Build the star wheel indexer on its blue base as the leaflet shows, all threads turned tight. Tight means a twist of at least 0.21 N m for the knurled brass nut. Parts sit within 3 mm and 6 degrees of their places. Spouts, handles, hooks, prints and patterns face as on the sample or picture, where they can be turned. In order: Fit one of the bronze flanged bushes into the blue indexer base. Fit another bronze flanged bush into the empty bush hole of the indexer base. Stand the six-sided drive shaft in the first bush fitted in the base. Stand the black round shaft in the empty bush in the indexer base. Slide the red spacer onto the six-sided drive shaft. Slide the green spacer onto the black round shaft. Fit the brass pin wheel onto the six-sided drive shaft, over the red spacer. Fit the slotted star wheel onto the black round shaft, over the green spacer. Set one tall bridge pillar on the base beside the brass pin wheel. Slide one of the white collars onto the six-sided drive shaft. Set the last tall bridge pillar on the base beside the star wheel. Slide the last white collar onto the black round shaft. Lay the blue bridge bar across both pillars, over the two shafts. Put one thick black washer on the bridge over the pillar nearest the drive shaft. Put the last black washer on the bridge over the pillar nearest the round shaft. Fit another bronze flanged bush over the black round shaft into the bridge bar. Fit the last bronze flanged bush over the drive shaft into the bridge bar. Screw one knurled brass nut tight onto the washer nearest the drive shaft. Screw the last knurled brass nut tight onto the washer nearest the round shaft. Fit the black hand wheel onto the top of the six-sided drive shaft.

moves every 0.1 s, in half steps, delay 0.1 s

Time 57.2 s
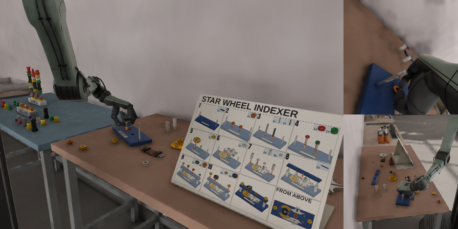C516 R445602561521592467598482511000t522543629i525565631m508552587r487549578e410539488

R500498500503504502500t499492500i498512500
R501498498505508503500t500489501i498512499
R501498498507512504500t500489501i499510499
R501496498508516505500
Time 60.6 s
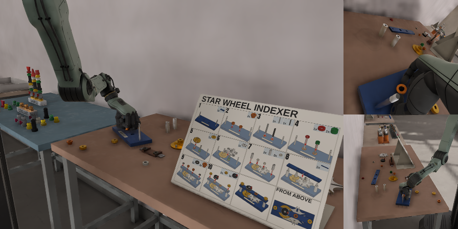C516 R446607561500600500589500454013t522534629i523579630m508552590r487549580e415541486

Rt500499500i501495500
Rt500497500i501495500
Rt500500499i500498499
Rt500504499i500497498m500500497r500500498
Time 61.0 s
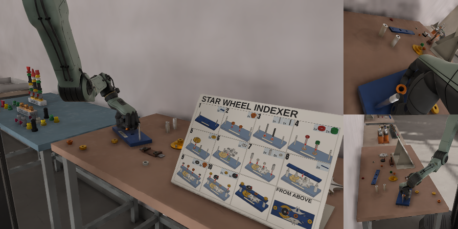C516 R446606561500600500589500454012t522532629i524575631m508552590r487549580e415541486

Rt501506498i501496497m500499496r500500496
Rt501503499i501497499
R500500500t501504499i501495499m500500496r500500497
Rt500504499m500500496r500500497
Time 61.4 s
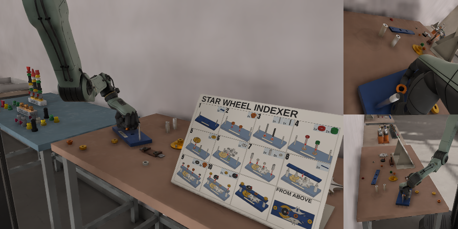C516 R446607561500600500589500454009t523535628i524575630m508551586r487549576e415541486

Rm500500496r500500497
Rm500500496r500501497
Rt500504498i501495498m500500496r500501497
Rm500500496r500501497
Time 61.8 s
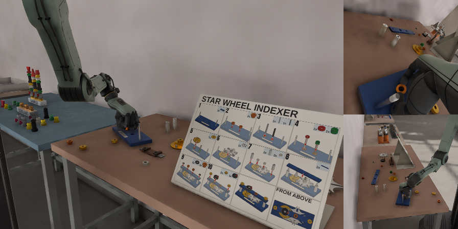C516 R446606561500600500589500454009t522535629i524575631m508552580r487550571e415541486

Rm500501497r500501497
Rt500504498i500494497r500501497
Rm500502499r500501498
Rt500505498m500501499r500501499
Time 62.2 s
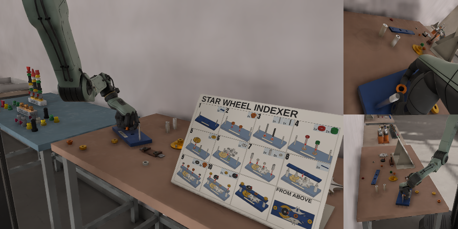C516 R446606561500600500589500454009t522535629i524574630m508553577r486551568e415541486

Rm500501499
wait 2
R500498500i501493497
R500496500t500506497
R500494500
R500492500
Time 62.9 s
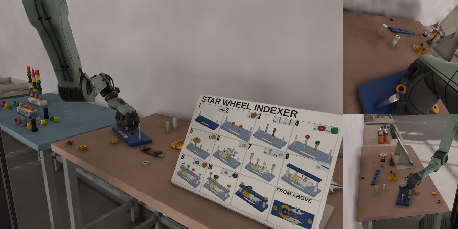C516 R446606561500600500589500454010t522535629i524574630m508554576r486552567e415541486

R500492500t500506497i501492497
R501494498
hold
R500494500t501507496
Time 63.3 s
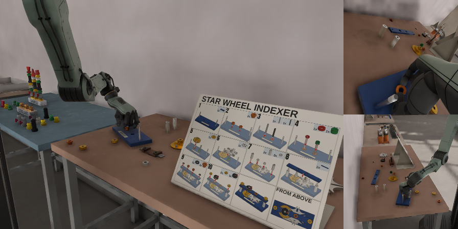C516 R446605561500600500589500454009t522536629i524573630m508554576r486552567e415541485

R500496500
hold
Rt501509495i501492497
hold
hold
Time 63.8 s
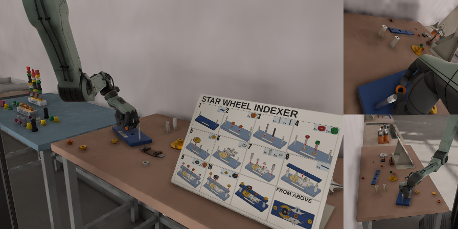C516 R446605561500600500589500454008t522536629i524572630m508554576r486552567e415541485

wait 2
R500498500500490500500t501508496i501494498
R500498500500480500500t500503498i500498499
R501498498500474500500t500499500i500500499
R501498498501472498500i500501500
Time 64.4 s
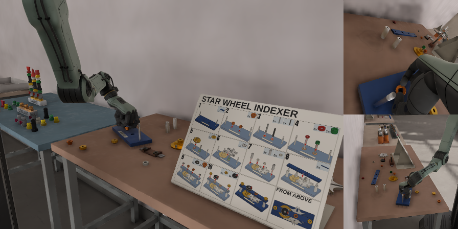C516 R446605561500600500592500461008t522536629i524573631m508554576r486552567e415542483

R500498500501482498500t500499500
Rt500499500i500501500
Rt500497500i500503500
Rt500494501i499508500m500499503r500499503
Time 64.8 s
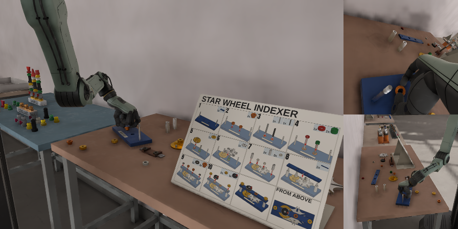C516 R446604561500600500596500473010t522534630i524574631m508554576r486552567e414544479

Rt500493499i499509500m500498508r500498507
Rt500497499m500498509r500497508
Rm500499508r500498507
R500500500499498502500m500501506r500499505
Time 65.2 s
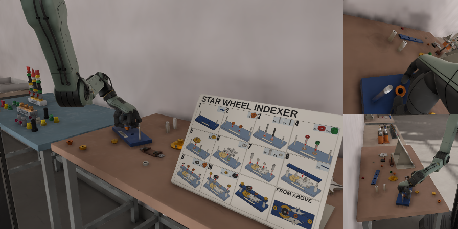C516 R446604561501600500596499473021t522527629i523583630m508552583r487549574e414544479

R500500500496494502500
R500500500493488500500r500500502
R502500501488482500500
R500500500486476500500
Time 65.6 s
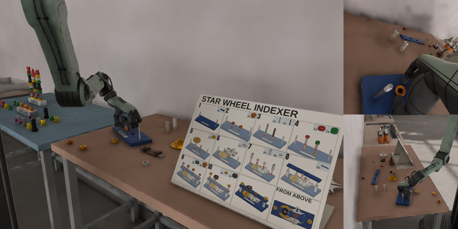C516 R446605561500600497598499478021t522528629i523584630m508553589r487548579e414544479

R499500502481472500500
R499500502479470498500
R498500503481468497500m500500501
R497502501483470496500
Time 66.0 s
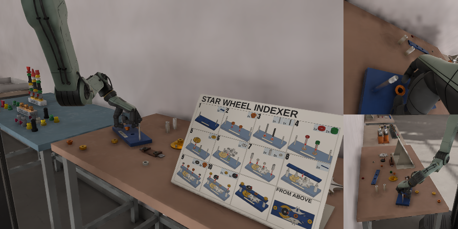C516 R446605560502599483600497498021t522528629i523584630m508553589r487548580e414543480

R497502501483472496500
R499502502486476496500
R499502502489482495500
R498502499492488497500
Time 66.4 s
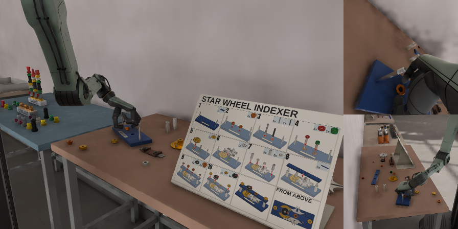C516 R446605560510596472598496520021t522528629i523584630m508553590r487548580e413543480

R498500499497492498500
R500500500498496499500
hold
R500500500
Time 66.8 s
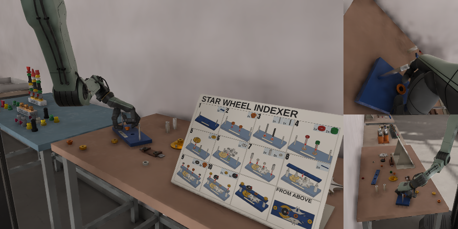C516 R446605560514594469596495527021t522528629i523584630m508553590r487548580e412543480

hold
hold
hold
R501502498496500502500
R501504498495500504500
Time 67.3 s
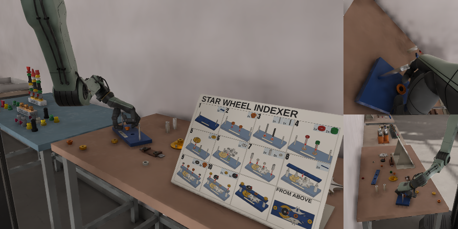C516 R446605560513594468596496527021t522528629i523584630m508553590r487548580e413543480

R503506499494502506500
R502506497495502504500
R502504497496500502500
hold
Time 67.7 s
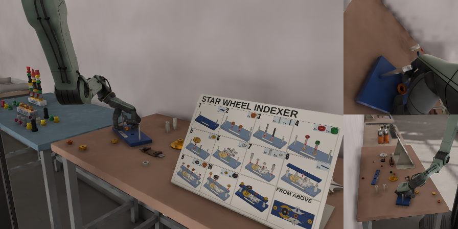C516 R446606560511593465596499527021t522528629i523583630m508553590r487548580e413542482

Ri499501501
hold
Ri499502501
Rt500501500i499501501
Rt500504500i500497501
Rt500505500i500496501
Ri500496501
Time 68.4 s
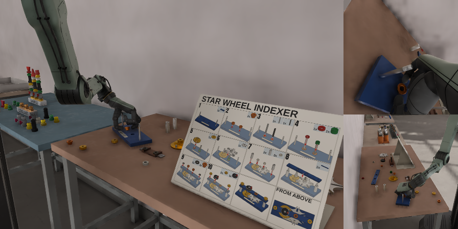C516 R446606560511593464596499527019t522529629i523583630m508553590r487548580e413542482

Rt500503500i500495500
Ri500495500
Rt500497500i500495500
Ri500496501
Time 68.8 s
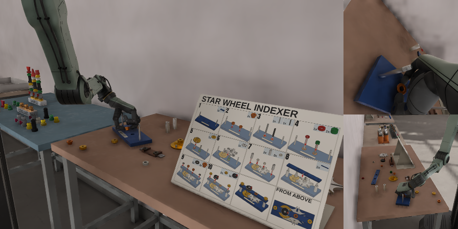C516 R446606559510593464596499527012t522534629i523577630m508553590r487548580e413542482

Rt500500499i500499500
Rt501509497i501494497m500500497r500500498
Rt502516494i503488494m500499496r500500496
Rt502517493i503485492
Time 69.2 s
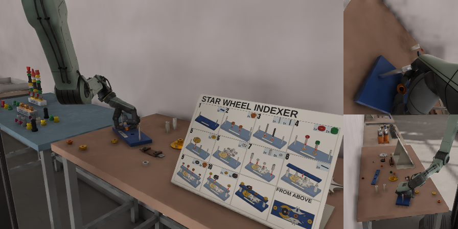C516 R446606559510593464596500527011t522534628i524575630m508553589r487548579e413542482

Rt502515494m500500496r500500496
Rt502516494i502484493m500500496r500500497
Rt501514495i502485494m500500496r500500497
Rt502515494i503484493m500500496r500501497
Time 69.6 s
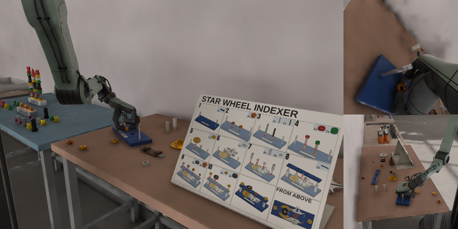C516 R446606559510593464596500527008t522536627i524574629m508552584r487548574e413542482

Rt502516493m500500496r500501497
Rm500500496r500501497
Rr500501497
Rm500501498r500501498
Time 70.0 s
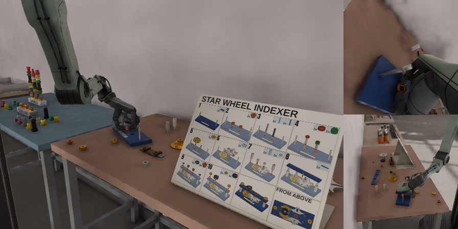C516 R446606559510593464596500527007t522537628i524574629m508552578r487549570e413542482

R500500500
R500498500m500501499r500502499
R500496500t502515493m500501499
R500492500t501511496i502488495r500501499
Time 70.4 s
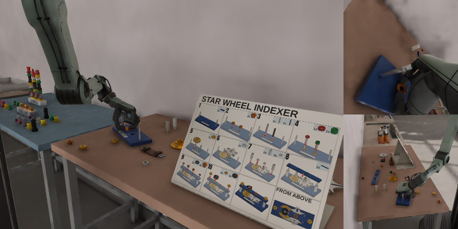C516 R446606559510593464596500527008t522537628i524574630m508554576r487552567e413542482

R500490500t501506498i501492497m500501498r500501499
R500490500t501508497i502490496m500500499r500500499
Rt502511495i502491496
R502496501t501513493i502489494m500500501
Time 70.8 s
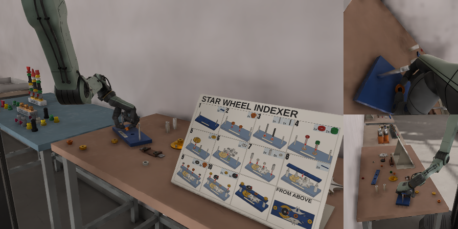C516 R446605559510593464596500527008t523536629i525572630m508554575r487552566e413542482

Rt501515492i502488494r500500501
Rt501517490i502487493
Rt501518490
R503498499505500511500i502488494
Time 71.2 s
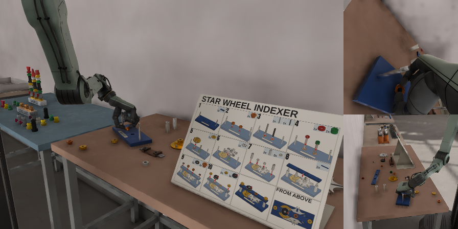C516 R446605559510593464596500527008t523536630i524571628m508555576r487552567e413542482

R505500496513500523500
R507500493516500530500
R510500492517500533500t502519489i502490497
R510500492517500533500
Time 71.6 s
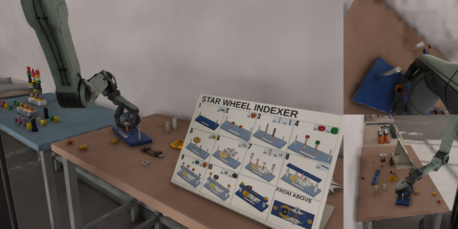C516 R446605559494596473595514528007t523535631i525569627m508555576r487552567e416544477

R510500492518500531500
R510500492520500532500
R511500490517500533500
R510498492514500526500
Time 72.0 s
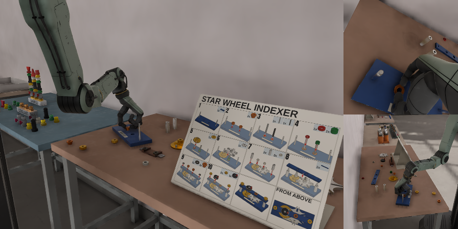C516 R447605559470595486589533531007t524535631i526569628m508555576r487552567e420547470

R507496493510502518500
R506496494t501519487i501491497
R502494497498500499500t502517489i500494499
R497494501496500492500t501512491i499497500m500500499r500500499
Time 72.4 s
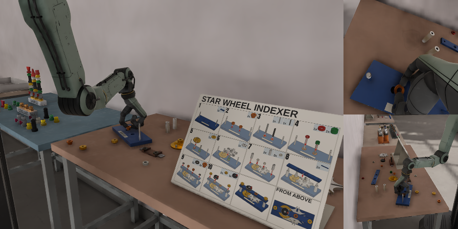C516 R448604558461592491586540532007t522536630i525570629m508555576r487552567e422548467

R496494502495500489500t501509493i499499501
R497496501496500492500t501508494
R500498500498500496500t501506495i501494498
Rt501506496m500500501r500500501
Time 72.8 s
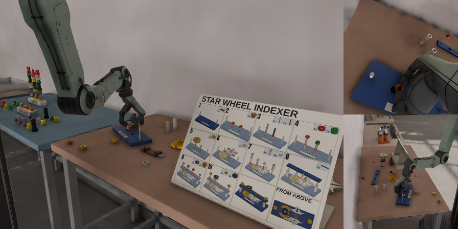C516 R448603558466593488588536531008t522538628i523575631m508554575r487552566e421548468

hold
hold
R499500497501502498500
R501500496501506498500
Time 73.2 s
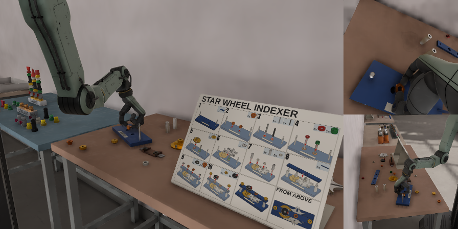C516 R448603558466593488588536531008t523537628i524575631m508555576r486552567e421548468

R501500491501514496500
R500498488501522491500
R500500486502528489500
R500500486502532489500
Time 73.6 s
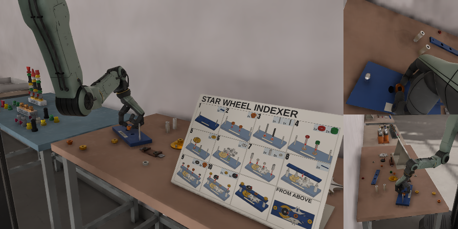C516 R448603556470595494593531520008t523537628i524575631m508555576r486552567e420548466

R499500487500534488500
R499502490499534487500t500507496i501491496
R500504493499534487500t501509495i502490495
R499502494499532487500t501511494i502488494
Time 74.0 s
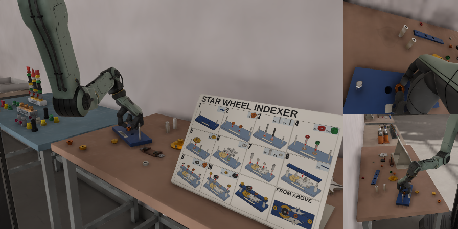C516 R448603554479598502597521492008t523537628i524574630m508555576r486552567e418548466

R499502494499528490500t501513493i502487494
R499502497497522493500t501514493
R498502499496516495500t501510494i501492498m500500499r500500499
R500502500498510496500t501507495i501496500
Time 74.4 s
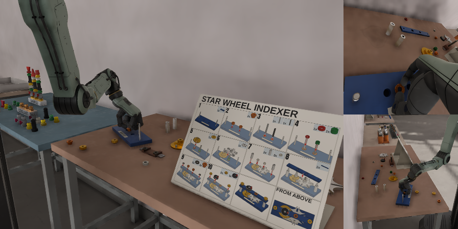C516 R448604553486599504595515474008t522536629i524572629m508555575r487552567e417547469

R500502500
hold
Rm500500501r500500501
hold
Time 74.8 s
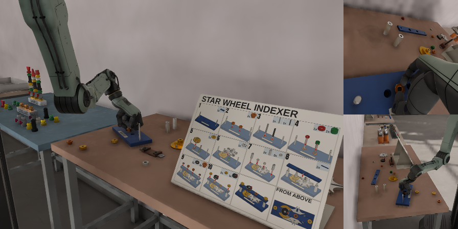C516 R448604553487599504595514473008t523537628i524574631m508554575r487552567e417547470

hold
R500502500
R500506500
hold
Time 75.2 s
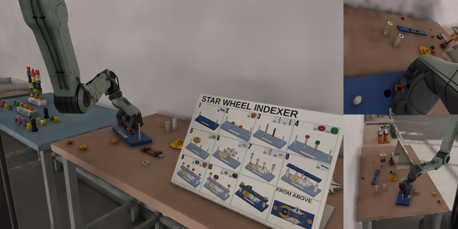C516 R448604553487599503595514473008t523537628i524574631m508555576r486552567e417547470

Rt501507496i501492497
Rt501509496i501490496
Rt501511495i501488495
R500500500t501513493i502487493
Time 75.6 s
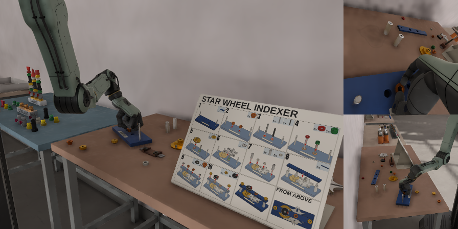C516 R448604553487599504595514473008t522537628i524573630m508555576r486552567e417547470

Ri502488494
Rt502514492i502489495
Ri502490497
hold
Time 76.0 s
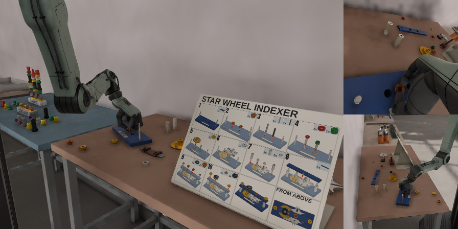C516 R448604553487599504595514473008t522536629i524572628m508555576r486552567e417547470

Rt501508497i501495499
R500502500t499500500i500499500
R500504500t500499500i499500500
Ri499501499
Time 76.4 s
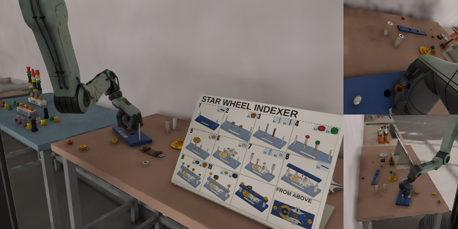C516 R448604553487599504595514473008t522536629i525573629m508555576r486552567e417547470

Rt500499500
Rt500498500i500501500
Rt500494500i499506500m500500501r500500501
Rt500491500i498510501m500499506r500498505
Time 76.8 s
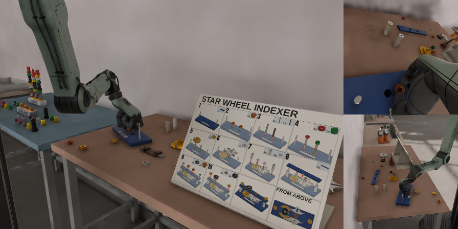C516 R448605553487599503595514473013t522533629i524575628m508555576r486552568e417547470

Rt500495500i499508502m500499507r500499506
Rt500499500m500500507r500499506
Rm500500507r500499506
Rt500501500m500499506r500498505
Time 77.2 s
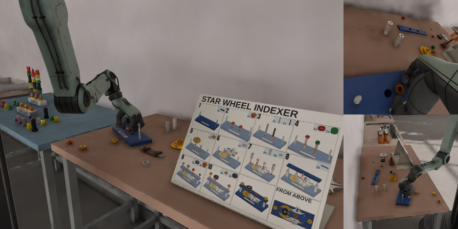C516 R448605553487599503595514473021t522528629i523583630m508554584r487550574e417547470

Rr500498504
Rm500499502
hold
R500498500499502497500
R500498500499500494500
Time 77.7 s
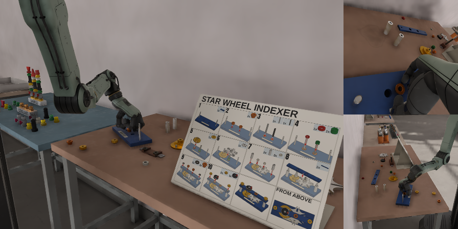C516 R448605553487599503595514473020t522529629i523583630m508552589r487548579e417547470

R500498500498500489500
R498498499495500485500
R499498502495500485500
R499498502498500489500
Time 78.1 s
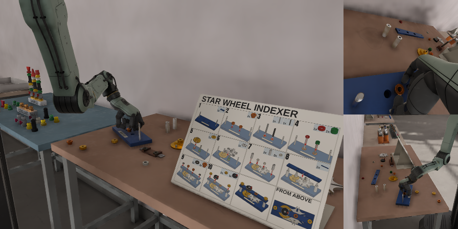C516 R449604553494600502596506472020t522529629i523583630m508552589r487548579e416547471

R500498500497500493500
R501500498499500497500
hold
hold
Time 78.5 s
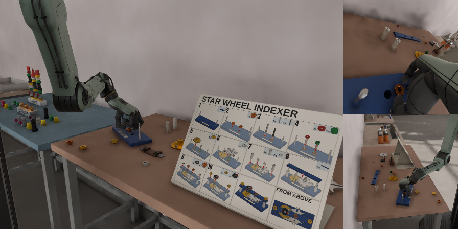C516 R449604553500600500596500472020t522529629i523583630m508552589r487548579e415547471

hold
R498500503
R498502506
hold
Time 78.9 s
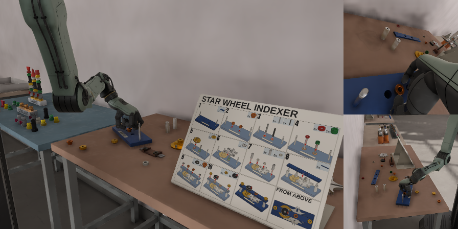C516 R449604554500600500596500472020t522529629i523583630m508552589r487548579e415547472

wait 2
Rt500504500i500497500
Rt500505500i500495500
hold
Rt500503500i500495501
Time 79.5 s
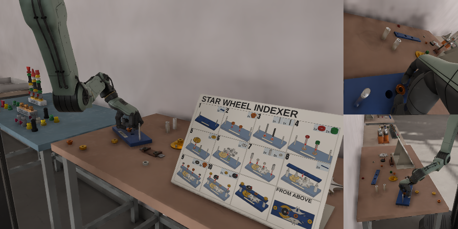C516 R449605554500600500596500472015t522532629i523580630m508552589r487548579e415546472

Ri500495501
Rt500502500i500495500
Rt500503499
Rt501502498i501496498m500500499
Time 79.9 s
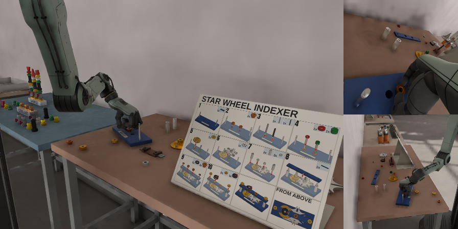C516 R449605554500600500596500472010t522534629i523575631m508552589r487548579e415546472

Rt501505497i501493496m500500497r500500497
Rt501508496i502490495m500500496r500500496
Rm500500496
Rt501510497i502491497m500500496r500500497
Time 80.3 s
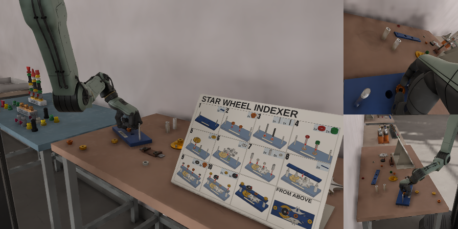C516 R449604554500600500596500472008t522536628i524573629m508552586r487548577e415546472

Rt501510496i501492498m500500496r500500497
Rm500500496r500500497
Rm500500496r500501497
R500502500498500499500m500500496r500501497
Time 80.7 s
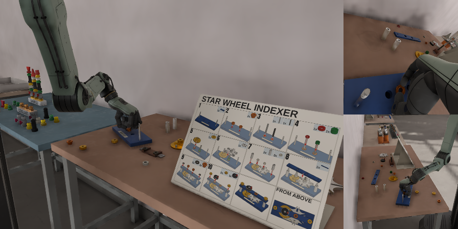C516 R449604554500600500596500472007t522535629i524571629m508552581r487548573e415546472

R496498502496500495500
R493496510497500491500t501511494m500501498r500501497
R487494520495500485500
R485494526495500482500
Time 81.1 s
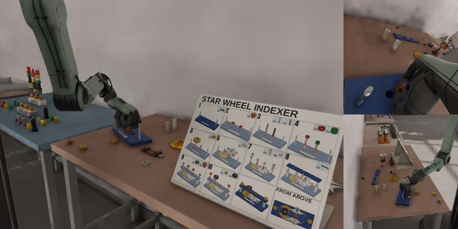C516 R448604555504600499596496472007t522535630i524571629m508553577r487550570e414546474

R486498525495500482500m500501499r500502499
R491500518497500486500
R495500508498500492500
hold
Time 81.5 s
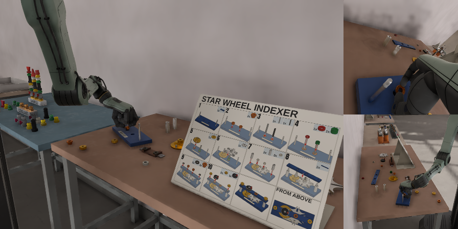C516 R446603560517598495594482472008t522536630i524571629m508554576r487552567e411542482

R498500499501500498500
hold
hold
hold
